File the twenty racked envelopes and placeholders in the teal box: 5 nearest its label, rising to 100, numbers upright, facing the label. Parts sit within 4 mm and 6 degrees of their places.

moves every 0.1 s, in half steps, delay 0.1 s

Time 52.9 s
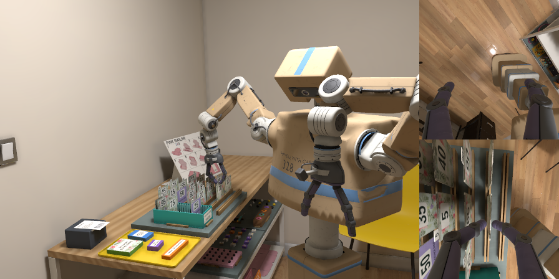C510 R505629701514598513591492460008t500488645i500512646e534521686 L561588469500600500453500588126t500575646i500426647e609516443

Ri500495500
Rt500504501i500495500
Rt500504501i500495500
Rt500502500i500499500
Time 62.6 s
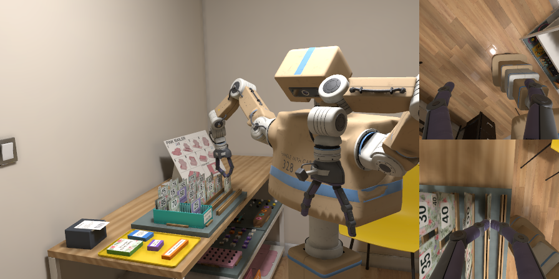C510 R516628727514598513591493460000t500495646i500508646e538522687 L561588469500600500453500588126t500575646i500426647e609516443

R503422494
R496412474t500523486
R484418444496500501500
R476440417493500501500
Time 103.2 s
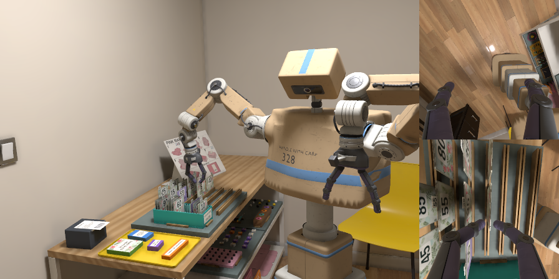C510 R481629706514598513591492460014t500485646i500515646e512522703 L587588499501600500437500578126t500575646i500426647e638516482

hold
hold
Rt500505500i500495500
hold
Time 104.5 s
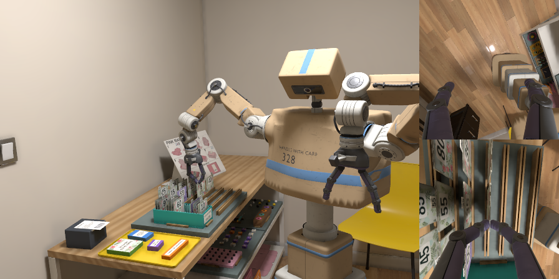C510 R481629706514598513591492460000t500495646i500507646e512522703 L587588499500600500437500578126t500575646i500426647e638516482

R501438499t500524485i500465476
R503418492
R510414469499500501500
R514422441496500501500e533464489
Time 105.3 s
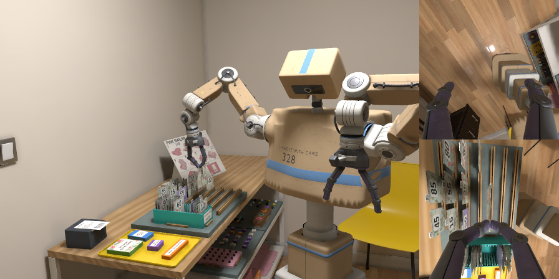C510 R484605690512599510592493460000t500496645i500506646e522510699 L587588499501600500437500578126t500575646i500426647e638516482

R524470398493500501500
R524470398493500501500
R525474394493500501500
R525478396493500501500
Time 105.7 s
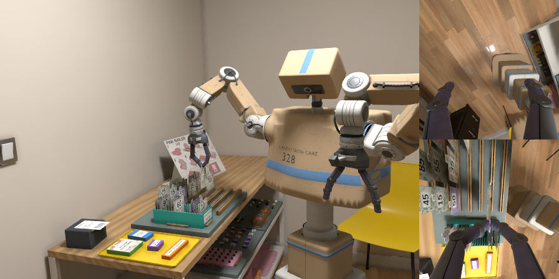C510 R488599669510599507592494461000t500496645i500506646e520509698 L587588499501600500437500578126t500575646i500426647e638516482

R522486410e466502477
R516494429e463508480
R511498452496502498500e474506486
R507498475
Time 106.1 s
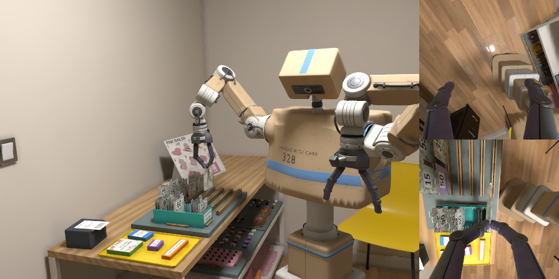C510 R491596651509599505592494461000t500496645i500506646e514508692 L587588499500600500437500578126t500575646i500426647e638516482

R505498488
hold
R501498499497500500500
hold
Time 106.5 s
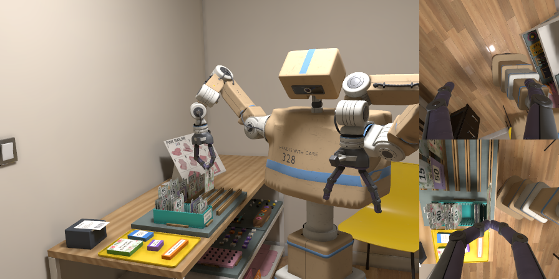C510 R492597647509599504592493460000t500496645i500506646e513508690 L587588499500600500437500578126t500575646i500426647e638516482

hold
hold
R497502484497500500500
R489510470493500501500
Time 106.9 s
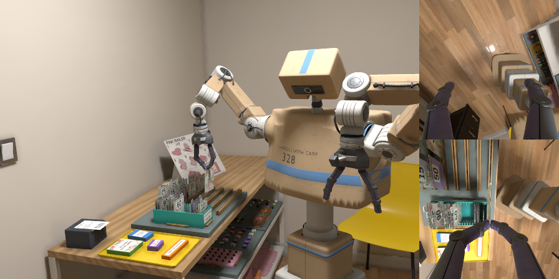C510 R492597647510599503592492461000t500496645i500506646e513508691 L587588499500600500437500578126t500575646i500426647e638516482

R484528458491500502500
R483544454493500504500
R488554463
R493554477
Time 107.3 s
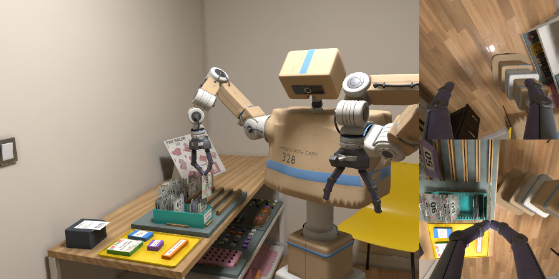C510 R488602640509600499592492461000t500496645i500506646e506510686 L587588499500600500437500578126t500575646i500426647e638516482

R499540490
R501526499
R503516503503500500500
R503514503507500496500
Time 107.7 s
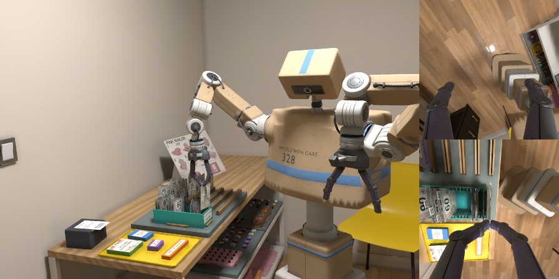C510 R487611636508600498592492461000t500496645i500506646e500514683 L587588499500600500437500578126t500575646i500426647e638516482

R498514491514500495500
R494516481519500494500e466498423
R493526477519500494500e457514420
R494538478516500494500e455532433
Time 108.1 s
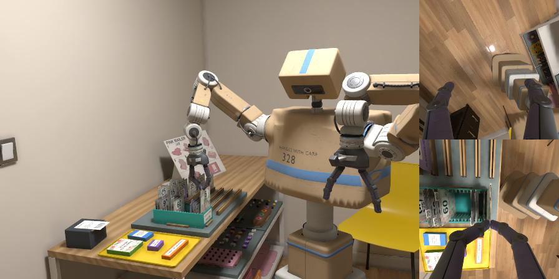C510 R486615635512599508591492460000t500496645i500506646e495513672 L587588499500600500437500578126t500575646i500426647e638516482

R498546489e460542458
R502546496501500499500e467546484
R503534503e476538500
R503524503e484530503
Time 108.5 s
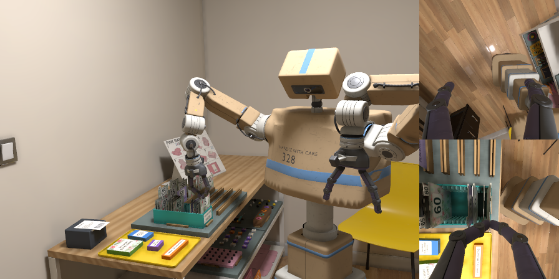C510 R485624632515598515591492460000t500496645i500506646e487521663 L587588498500600500437500578126t500575646i500426647e638516482

R501510501
hold
hold
hold
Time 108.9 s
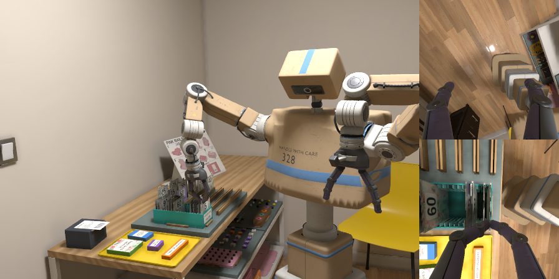C510 R485628632515598515591492460000t500496645i500506646e485525664 L587588499500600500437500578126t500575646i500426647e638516482

Rt500523486i500465475
hold
Rt500512494i500480490
R503496500t500501500i500500501
R503490500t500498500i500502500
R501480501t500496500i500504500
R504466513t500492499i500507499
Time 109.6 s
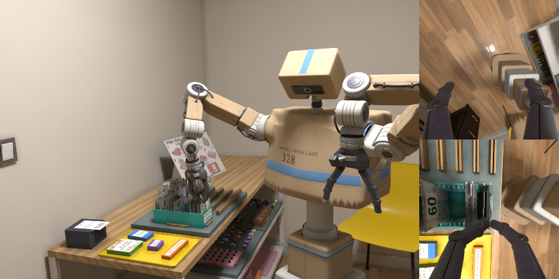C510 R485627632515598514591492460000t500493646i500509647e485524664 L587588499500600500437500578126t500575646i500426647e638516482

R505452533t500491500i500507500
R508454563t500494500i500504500
R511474593500500500500
R511492611e539512597
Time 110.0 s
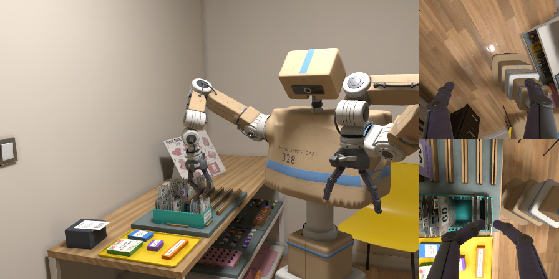C510 R486619641515598514591492460014t500485645i500515646e490521674 L587588499500600500437500578126t500575646i500426647e638516482

R511498620e552502590
R512498621e564490577
R514498617e569484564
R515498618e572484556
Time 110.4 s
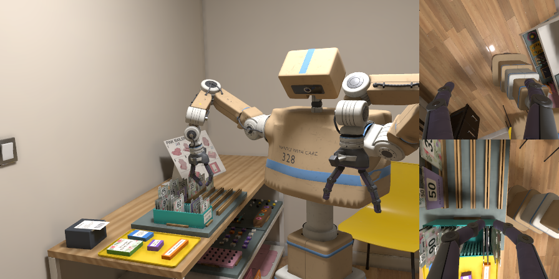C510 R489619664515598513591491460014t500484645i500515646e501523694 L587588499500600500437500578126t500575646i500426647e638516482

R515498621e574482549
R514498620501500501500e572480535
R512496621e566486532
R512496618e557492524
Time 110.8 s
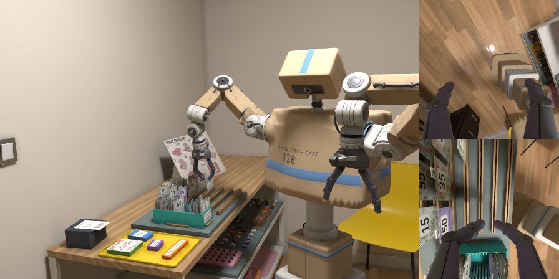C510 R491619688515598512591491460014t500484645i500515646e516519704 L587588499500600500437500578126t500575646i500426647e638516482

R514496622e549494518
R514498617
R514496620
R514496620
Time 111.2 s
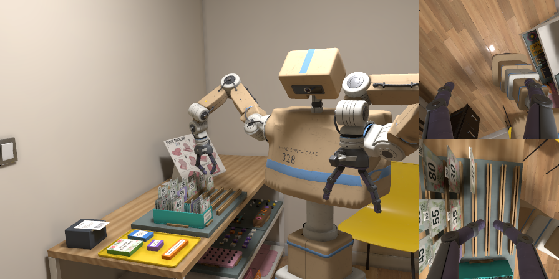C510 R494619713515598512591491460014t500484645i500515646e527518708 L587588499500600500437500578126t500575646i500426647e638516482

R514496617503498503500
R513500615
R513510613
R510524591
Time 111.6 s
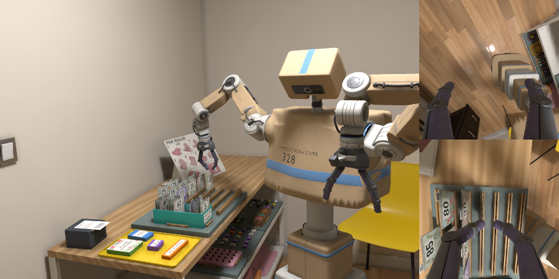C510 R497620736514598512591492460014t500484645i500515646e530519710 L587588499500600500437500578126t500575646i500426647e638516482

R506538554 L503498500
R502538520
R501526504
R503510500
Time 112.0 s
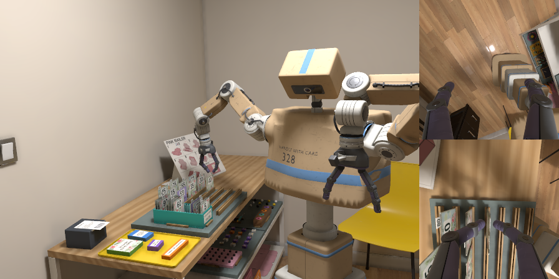C510 R498628746514598512591492460014t500484645i500515646e527525713 L587588499500600500437500578126t500575646i500426647e638516482

hold
R501498499
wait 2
Rt500504500i500495500
hold
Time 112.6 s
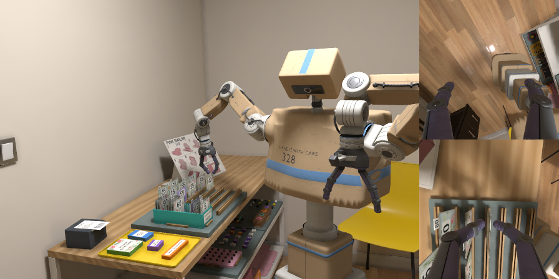C510 R498629746514598513592493460014t500484645i500515646e527526713 L587588499500600500437500578126t500575646i500426647e638516482

hold
Rt500504501i500495500
Ri500495500
Rt500504500i500495500
